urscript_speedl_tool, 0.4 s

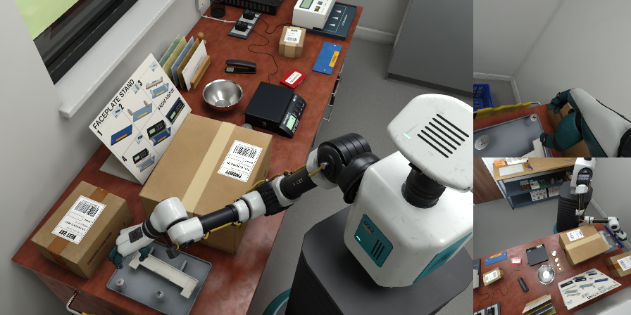R -314 1129 504, -22 97 -5, -91 -22 -34, 47, tips 15 16 125, 24 77 125, 6 78 125, -10 40 66, -22 39 59. Base. Camera 1284, -1 79 62, 100 1 0

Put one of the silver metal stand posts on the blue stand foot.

speedl(in_tool([-0.017, 0.089, 0.149, 0.43, 0.08, -0.21]), a=5)
rq_move(130)
set_thumb([0.000, 0.000, 0.000])
set_index([0.000, 0.000, 0.000])
set_middle([0.000, 0.000, 0.000])
set_ring([0.000, 0.000, 0.000])
set_little([0.000, 0.000, 0.000])
set_base([0.000, 0.000, 0.000])
